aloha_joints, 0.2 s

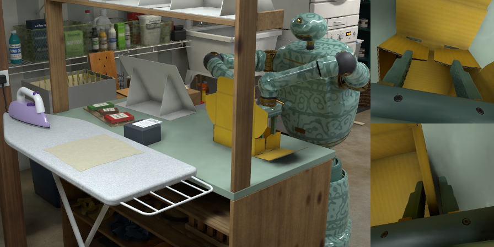R joints 110 25 -105 106 -144 95 56, 569 -102 847, 43 -10 -90, -2 -99 11, 22. L joints 130 23 -123 88 -87 84 118, 562 130 904, -2 -1 -100, 100 -3 -2, 60. Torso joints 204. Base. Camera 2170 1444 1614, -63 -71 -31, -75 66 0
[2.274, 0.400, -2.139, 1.544, -1.524, 1.462, 2.057, 0.55, 1.917, 0.444, -1.831, 1.850, -2.512, 1.661, 0.982, 0.20, 0.204, 0.000, 0.000, 0.000]

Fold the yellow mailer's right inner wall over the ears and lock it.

[2.267, 0.398, -2.142, 1.540, -1.526, 1.458, 2.055, 0.55, 1.913, 0.426, -1.857, 1.847, -2.555, 1.672, 1.017, 0.19, 0.202, 0.000, 0.000, 0.000]
